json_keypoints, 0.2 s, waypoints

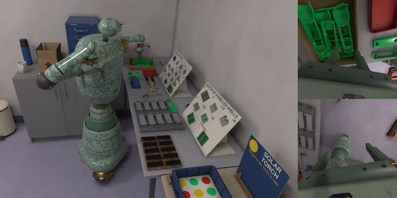R 237 -364 317, 1 1 -100, -43 -90 -1, 110. L 41 655 114, -1 -2 -100, 16 -99 2, 49. Base. Camera 965 -1279 895, -33 80 -51, 91 41 6
{"right": {"points": [235.7, -364.5, 436.9, 265.3, -304.9, 317.7, 209.4, -422.3, 316.1]}, "left": {"points": [41.4, 657.6, 233.9, 46.3, 620.8, 114.7, 35.1, 688.9, 113.2]}, "base": [0.0, 0.0, 0.000]}

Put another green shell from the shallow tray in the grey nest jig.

{"right": {"points": [235.8, -364.3, 437.0, 265.4, -304.8, 317.8, 209.5, -422.2, 316.2]}, "left": {"points": [15.0, 681.7, 226.9, 25.9, 648.7, 107.0, 1.2, 713.1, 106.9]}}
